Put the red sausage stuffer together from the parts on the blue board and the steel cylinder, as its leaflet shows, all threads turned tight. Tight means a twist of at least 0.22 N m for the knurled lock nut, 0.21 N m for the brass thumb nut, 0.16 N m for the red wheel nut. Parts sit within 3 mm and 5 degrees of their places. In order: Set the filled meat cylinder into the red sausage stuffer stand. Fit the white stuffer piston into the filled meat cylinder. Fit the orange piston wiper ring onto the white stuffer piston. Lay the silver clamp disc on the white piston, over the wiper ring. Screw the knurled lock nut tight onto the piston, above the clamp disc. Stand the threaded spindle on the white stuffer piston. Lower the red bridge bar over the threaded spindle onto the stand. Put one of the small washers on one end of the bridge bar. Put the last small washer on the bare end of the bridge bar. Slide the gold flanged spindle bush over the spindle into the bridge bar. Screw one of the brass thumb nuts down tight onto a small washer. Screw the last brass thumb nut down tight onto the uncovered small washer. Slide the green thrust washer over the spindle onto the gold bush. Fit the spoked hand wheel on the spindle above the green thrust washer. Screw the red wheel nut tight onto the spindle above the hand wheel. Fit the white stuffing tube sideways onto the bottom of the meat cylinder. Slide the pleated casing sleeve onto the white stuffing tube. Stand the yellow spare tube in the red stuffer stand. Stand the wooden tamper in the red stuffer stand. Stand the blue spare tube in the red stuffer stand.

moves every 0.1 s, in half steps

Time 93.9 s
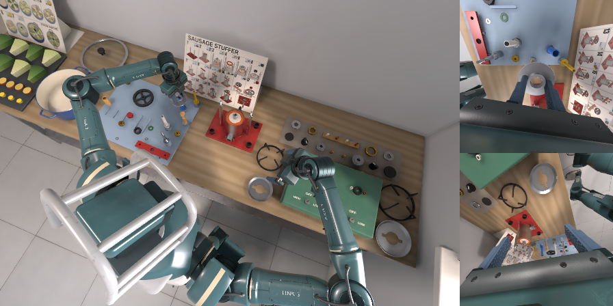C570 R546692310473591532439510421110e570648218 L448716397500600500560500580035e379659364

L602458479e583464517
L602458479
L601456481
L599458479
L602458479
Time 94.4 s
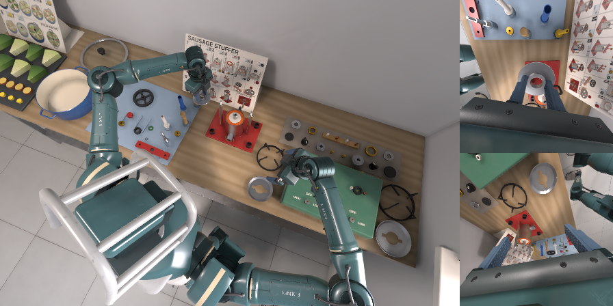C570 R546692310473591532439510421110e570648218 L475705391500600500560500580035e402652367

L602460479
L604470478
L605486479
L599516482
L589546483500500500500
